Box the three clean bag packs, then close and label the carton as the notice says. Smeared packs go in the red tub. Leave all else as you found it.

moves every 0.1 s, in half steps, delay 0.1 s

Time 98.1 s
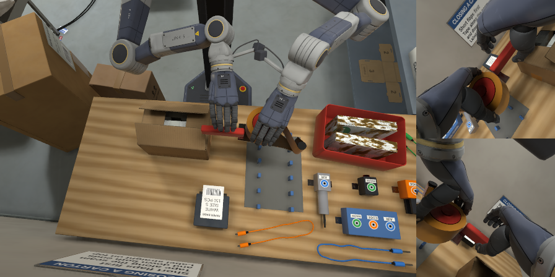C571 R506655317501589455504455411056t515511624i521582625m504582625r488583622l473585609e429647370 L533664317500600500551500586096t515510623i521389620m504391625r487397622l472398603e605636386

R495498504
hold
hold
hold
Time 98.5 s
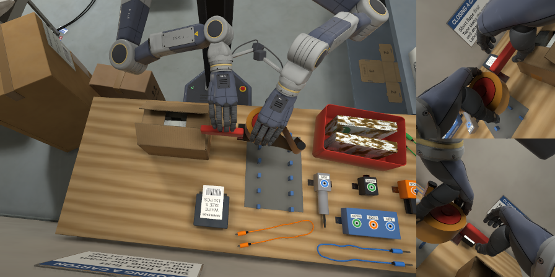C571 R506655317502589455504455411056t515511624i521582625m504582625r488583622l473585609e429647370 L532664317500600500551500586096t515510623i521389620m504391625r487397622l472398603e604636386

R500516497499502498500
R503534490500504497500
R504550485500504497500
R502558479500504497500e498520511
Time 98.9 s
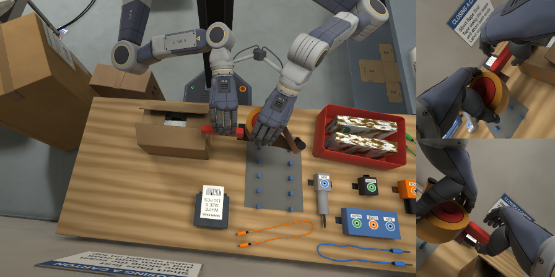C571 R507662315502589455502455411056t515511624i521582625m504582625r488583622l473585609e430650371 L532664317500600500551500586096t515510623i521389620m504391625r487397622l472398603e604636386

R501560474e497518510
R500558473e498518511
R498550477e500516510 Lt495481502i499517505r502505501
R498540484e500512507
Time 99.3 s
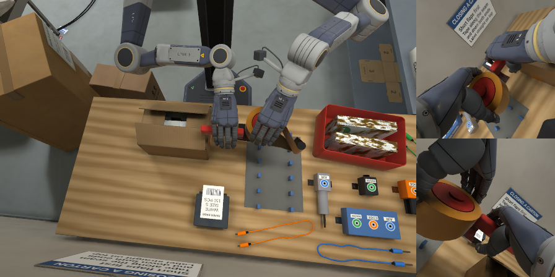C571 R507674309502590456501456410056t515511624i521582625m504582625r488583622l473585609e430653373 L532664317500600500551500586096t515510623i521389620m504391625r487397622l472398603e604636386

R497526490
R499512496
R498504501
hold
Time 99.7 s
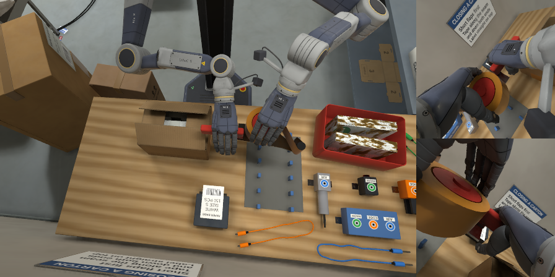C571 R507679307502590456500456410056t515511624i521582625m504582625r488583622l473585609e430655374 L532664317500600500551500586096t515509623i521389620m504391625r488396622l472398603e604636386

R497498502
hold
Rt499492500i500493500m500493500r500492500l499496500
Rt498489500i501494501m499494502r498493501l499488501
Ri502488499m500488497r498488498l499488501
Ri502488498m501488497r499488498l499489500 Lt497481502r500506501
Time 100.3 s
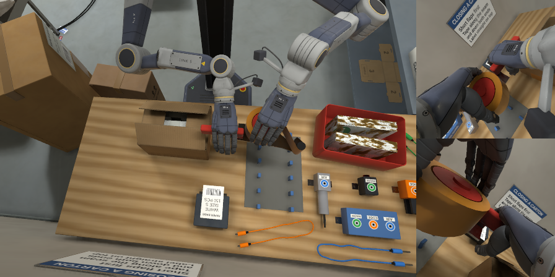C571 R507679307502590456500456410057t514505625i521577626m504577626r487577622l472580610e430655374 L532664317500600500551500586096t514509623i521389620m504391625r488396622l472398603e604636386

Ri501488498m501488497r500488497l500489499
Ri500488497m501489496r501489496l501489499
Ri499488496m500489495r502489496l502490498
Ri499489496m500489495r502489495l503490498
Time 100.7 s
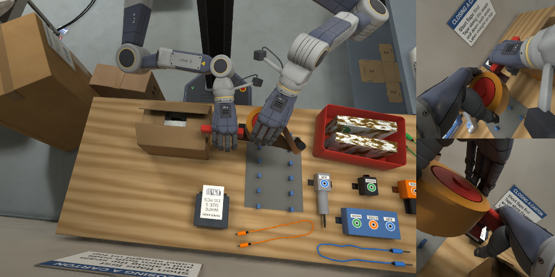C571 R507679307502590456500456410047t513501625i523562623m505563622r486563618l471564609e430655374 L532664317500600500552500586096t514509623i521389620m504391625r488396622l472398603e604636386

Ri498489495m500490494r501490495l504491497
Ri498490495m500490494r501490494l504491496
Ri498490494m500491493r501491494l504491496
Ri499490494m501491493r502491493l503491495
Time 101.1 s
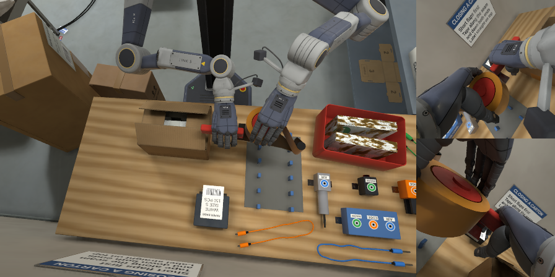C571 R507679307502590456500456410033t513501625i521548617m505549614r488549612l476552606e430655374 L532664317500600500552500586096t514509623i522389620m504391625r488396622l472398603e604636386

Ri499491493m500492492r501492493l503492495
Ri499491493m500493493r502492493l503493495 Lt499481502
Ri499493494m500493492r501493492l504493494
Rt500499500i499493493m500493492r501493492l504493494
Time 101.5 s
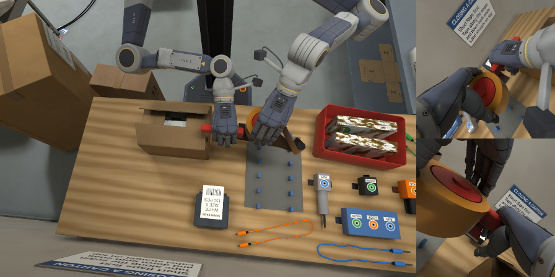C571 R507679307502590456500456410022t513501625i519536609m505538605r490538603l479541600e430655374 L532664317500600500552500585096t514509623i522389620m505391625r488396622l472398603e604636386

Ri500493493m500494491r501494492l504494493
Ri500495493m500494491r501494491l504494493
Rm500495491r501495491l504494493
Ri500501498m500497492r500495491l504495493
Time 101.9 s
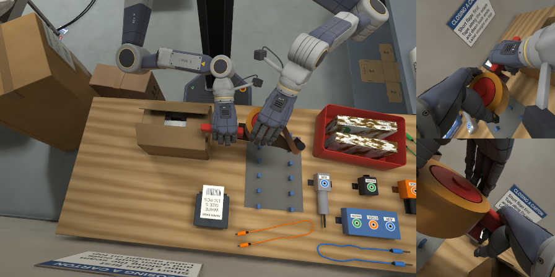C571 R507679307502590456500456410014t513500624i519528600m505530594r492529592l481533592e430655374 L532664317500600500552500585096t514509623i522389620m505391625r488396622l472398603e605636386

Rt500501500i500501500r500496491l503495493
Ri500501500m500500496r500498493l503495492
Ri500500499m500501496r500499494l503496492
Ri500500498r500500496l503497493
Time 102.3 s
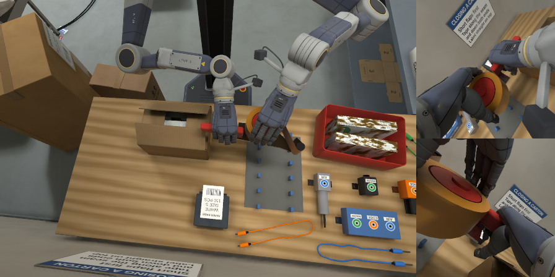C571 R507679306502590456500456410013t513500625i519528599m505527585r492524581l482527584e430655374 L532664317500600500553500585096t514509623i522389620m505391625r488396622l472398603e605636386

Rm500501497r500501496 Lt501481502i497516505
Rm500501497
Rt501503499i500501498m501503498r499503499l502503500
Rt502513501m500501497r499501497l503501497
Rt503524501i500501497m500501496r499501496
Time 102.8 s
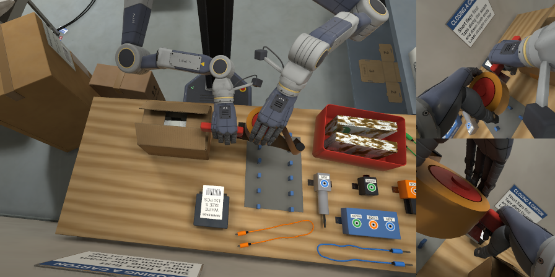C571 R507679306502590456501456410013t513501625i519529596m505529580r492525576l482526580e430655374 L532664317500600500553500585096t514509623i522388620m505391625r488396622l472398603e605636386

Rt502525500i500500497m500501496r500501495l503500497
Rt504528496i500500497m500501496 Lt502481502i497518505m499521502
Rt504529491i500500496m500501496r500501495
Rt505528490m500501496r499500495l503501498
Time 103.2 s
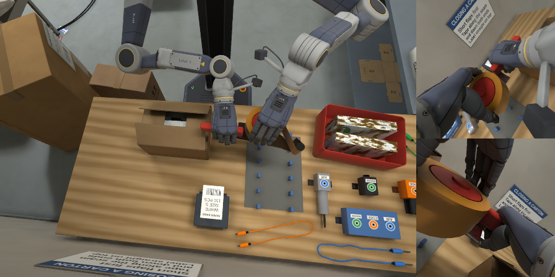C571 R507679306502590456501456410000t516527625i519530593m505530577r492527574l482527579e430655374 L532664317500600500553500585096t514509623i522388620m505391625r488396622l472398603e605636386

Rt505527488i499497494m500501496
Rt505526488i499496493
Rt505525488i499495492
Rt505524488i500495492l503501498
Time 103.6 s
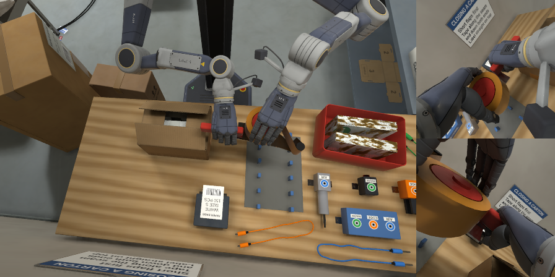C571 R507679306502590456501456410000t518541619i519535591m505531576r492527573l482528578e430655374 L532663317499600500553500585096t515509623i521389620m505391625r488396622l472398603e605636386

hold
hold
Rt493507500i499495492m500501495r500501495l502499495
Rt497519493l502498494
Rt500523487i499496492
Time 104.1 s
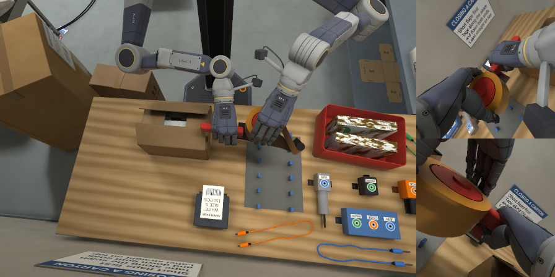C571 R507679307502590456501456410000t518545618i520538589m505532576r492527573l482528577e430655374 L532663317499600500553501585096t515509623i521389620m505391625r488396622l472398603e605636386

Rt503524486i500496492
Rt503523485i500496492m501499495l503499497
Rt503522485i500496492
Rt503521486
Rt503520486i500497493
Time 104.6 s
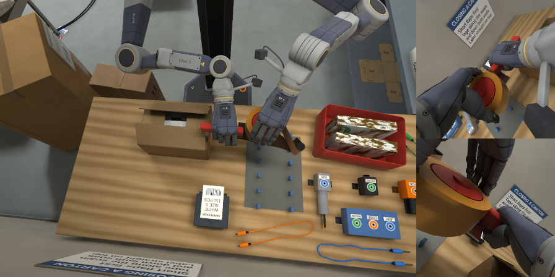C571 R507679307502590456501456410000t517552613i520539585m505534576r492528573l482528575e430655374 L532663317499600500553501585096t515509623i521389620m505391625r488396622l472398603e605636386

Rt503520486i500497493
hold
hold
L498500501502496499500t501490502i499509503m500510501r500503501
